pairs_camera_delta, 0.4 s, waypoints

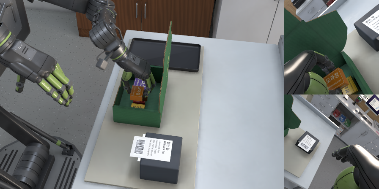R -219 -8 818, -1 72 69, 99 12 -11, 96, tips 15 -12 123, 21 106 124, 4 106 125, -13 107 122, -28 104 102. L -14 -11 1177, -1 72 70, -99 -12 11, 35, tips 15 -21 124, 24 -71 125, 6 -71 125, -10 -43 56, -22 -42 51. Base. Camera 925, 1 -72 -69

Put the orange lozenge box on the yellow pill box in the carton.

R: position x=+0 y=+1 z=+0 | L: position x=-1 y=+19 z=+19 grip=-15 thumb thumb_x=+1 thumb_y=-10 thumb_z=-2 index index_x=-1 index_y=+5 index_z=-1 middle middle_x=+0 middle_y=+4 middle_z=-1 ring ring_x=+0 ring_y=+0 ring_z=+0 little little_x=+1 little_y=+0 little_z=+0 | base forward=+0 left=+0 turn_left=+0.0
